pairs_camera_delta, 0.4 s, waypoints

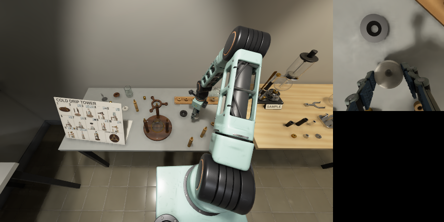R 210 25 943, 1 58 81, 60 -65 46, 53. Base. Camera 1575, 0 -58 -82

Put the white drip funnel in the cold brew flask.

position x=-144 y=-28 z=-60 rotation rx=-0.2 ry=-2.9 rz=-3.9 grip=-7
